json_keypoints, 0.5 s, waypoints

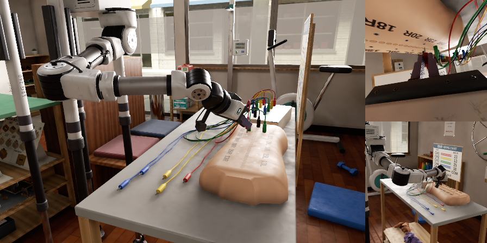R 728 -85 882, 45 64 -62, -82 58 0, 11. Base. Camera 847 -860 1130, -37 88 -30, 92 38 -3
{"arm": {"points": [673.5, -162.0, 956.1, 740.4, -93.7, 881.9, 715.3, -76.0, 882.1]}, "base": [0.0, 0.0, 0.000]}

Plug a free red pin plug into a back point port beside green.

{"arm": {"points": [671.9, -163.8, 939.5, 735.4, -91.3, 867.4, 718.9, -79.4, 867.5]}, "base": [-0.2, -0.1, 0.000]}
